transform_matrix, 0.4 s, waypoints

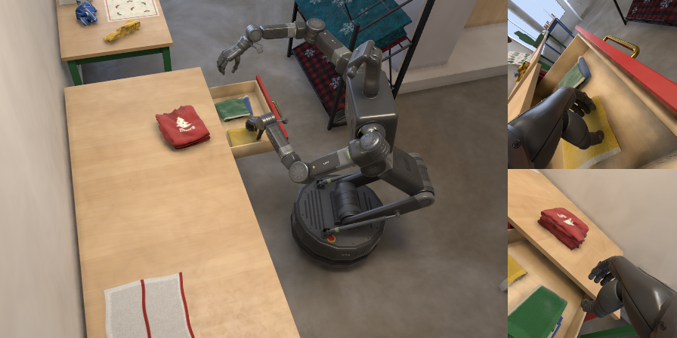R 645 -380 902, 18 10 -98, 86 46 21, 42, tips 15 18 125, 21 75 126, 4 75 125, -13 76 122, -27 77 109. L 498 -165 688, 12 2 -99, -24 97 -1, 43, tips 15 -17 124, 21 -76 126, 4 -76 126, -13 -76 122, -28 -78 110. Base. Camera 651 1399 2383, -6 -62 -78, -100 3 6
right matrix: -0.467 0.865 0.184 0.645 0.884 0.456 0.101 -0.380 0.004 0.210 -0.978 0.902; gripper: 0.042; thumb: 0.015 0.018 0.125; index: 0.021 0.075 0.126; middle: 0.004 0.075 0.125; ring: -0.013 0.076 0.122; little: -0.027 0.077 0.109
left matrix: -0.963 -0.242 0.119 0.498 -0.241 0.970 0.020 -0.165 -0.120 -0.009 -0.993 0.688; gripper: 0.043; thumb: 0.015 -0.017 0.124; index: 0.021 -0.076 0.126; middle: 0.004 -0.076 0.126; ring: -0.013 -0.076 0.122; little: -0.028 -0.078 0.110
base: 0.000 0.000 0.000

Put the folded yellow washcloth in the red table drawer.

right matrix: -0.467 0.865 0.184 0.644 0.884 0.456 0.101 -0.381 0.004 0.210 -0.978 0.902; index: 0.021 0.074 0.126; middle: 0.004 0.076 0.125
left matrix: -0.965 -0.230 0.125 0.500 -0.230 0.973 0.016 -0.164 -0.125 -0.013 -0.992 0.675; gripper: 0.044; thumb: 0.015 -0.018 0.124; index: 0.021 -0.075 0.126; middle: 0.004 -0.075 0.126; little: -0.028 -0.077 0.110
